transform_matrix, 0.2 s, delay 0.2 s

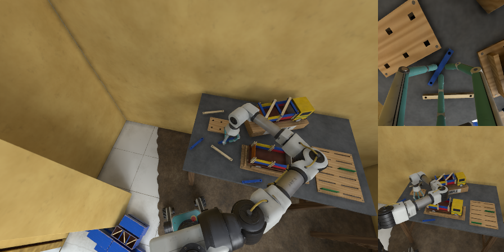R 478 -389 815, 0 0 -100, -100 -6 0, 24, tips 0 -18 199, 16 9 199, -16 9 200. Base. Camera 105 -28 1811, 48 -12 -87, -26 -97 0
matrix: 0.065 -0.998 -0.003 0.478 -0.998 -0.065 0.000 -0.389 0.000 0.003 -1.000 0.815; gripper: 0.024; thumb: 0.000 -0.018 0.199; index: 0.016 0.009 0.199; middle: -0.016 0.009 0.200
base: 0.000 0.000 0.000

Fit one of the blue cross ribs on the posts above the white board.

matrix: 0.065 -0.998 0.000 0.478 -0.998 -0.065 0.001 -0.388 -0.001 0.000 -1.000 0.810; gripper: 0.018; thumb: 0.000 -0.017 0.200; index: 0.013 0.007 0.200; middle: -0.014 0.008 0.200
